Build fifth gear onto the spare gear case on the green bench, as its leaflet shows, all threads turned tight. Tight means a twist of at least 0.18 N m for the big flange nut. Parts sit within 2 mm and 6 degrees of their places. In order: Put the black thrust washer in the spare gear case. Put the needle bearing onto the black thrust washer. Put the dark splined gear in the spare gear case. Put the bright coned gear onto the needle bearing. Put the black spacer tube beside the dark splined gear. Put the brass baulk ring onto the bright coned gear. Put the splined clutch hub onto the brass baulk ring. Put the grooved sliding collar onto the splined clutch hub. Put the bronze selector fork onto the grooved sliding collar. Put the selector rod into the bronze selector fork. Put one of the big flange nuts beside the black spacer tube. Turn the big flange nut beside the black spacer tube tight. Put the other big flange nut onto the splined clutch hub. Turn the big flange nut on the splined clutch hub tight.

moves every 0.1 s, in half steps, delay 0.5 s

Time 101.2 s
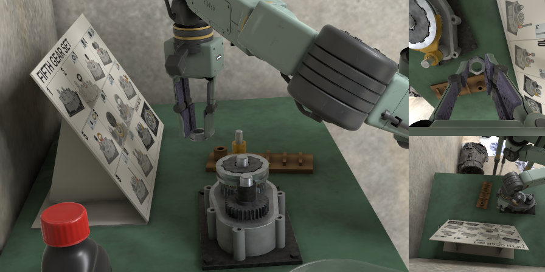C523 R494598491499600501406499534026e538556414

R532496422500456500500
R522512443498468499500
R512518471498484499500
R505520488
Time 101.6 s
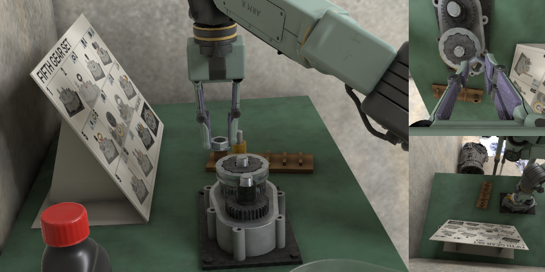C523 R503593470500600501400500494026e558557402

R501512498
R499506502
Re496506499
hold
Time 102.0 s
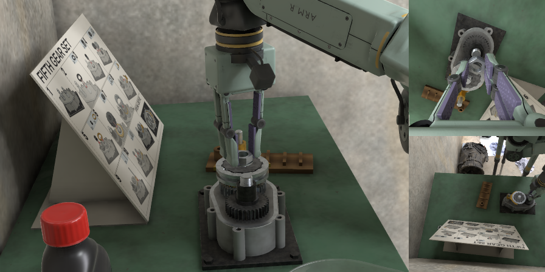C523 R510592453500600500407500463026e576558397

hold
hold
R501506498e507494501
R503512500e512490502
